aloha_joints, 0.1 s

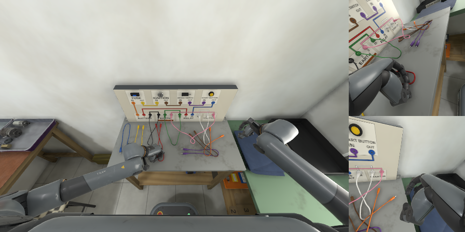R joints -19 61 -5 129 31 -61 79, 475 -351 168, 12 35 -93, 82 -56 -10, 11, tips 18 27 107, 26 65 109, 6 44 75, -13 40 67. L joints 10 54 -60 117 25 -38 29, 400 100 -2, -11 -7 -99, -75 66 4, 0, tips 18 -38 107, 24 -51 108, 6 -44 65, -13 -41 58. Torso joints 746. Base. Head 0 49. Camera 128 0 698, 66 0 -75, 0 -100 0
[0.180, 0.949, -1.055, 2.033, 0.437, -0.667, 0.502, 0.00, 0.018, -0.038, 0.107, 0.024, -0.051, 0.108, 0.006, -0.044, 0.065, -0.013, -0.041, 0.058, -0.337, 1.067, -0.079, 2.260, 0.534, -1.061, 1.380, 0.11, 0.018, 0.027, 0.107, 0.026, 0.065, 0.109, 0.006, 0.044, 0.075, -0.013, 0.040, 0.067, 0.746, 0.000, 0.000, 0.000, 0.002, 0.850]

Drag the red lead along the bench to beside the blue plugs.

[0.179, 0.949, -1.056, 2.032, 0.438, -0.668, 0.502, 0.01, 0.019, -0.044, 0.105, 0.024, -0.045, 0.105, 0.006, -0.045, 0.063, -0.013, -0.041, 0.057, -0.335, 1.068, -0.080, 2.259, 0.535, -1.062, 1.381, 0.11, 0.018, 0.027, 0.107, 0.025, 0.065, 0.108, 0.006, 0.044, 0.076, -0.013, 0.040, 0.066, 0.746, 0.000, 0.000, 0.000, 0.004, 0.851]
